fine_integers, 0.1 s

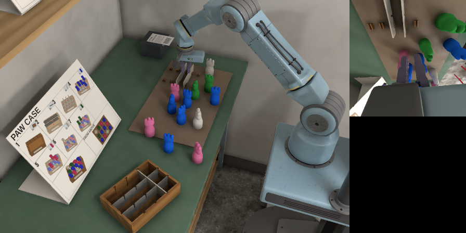R 595 -233 928, 0 0 -100, -99 -16 0, 13. Base. Camera 202 998 1866, 24 -69 -68, -94 -34 1
59538,-23291,92751,-23961,20302,9,1300,0,0,0

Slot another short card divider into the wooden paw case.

60214,-28453,92351,-22991,21457,-110,1300,2,19,0
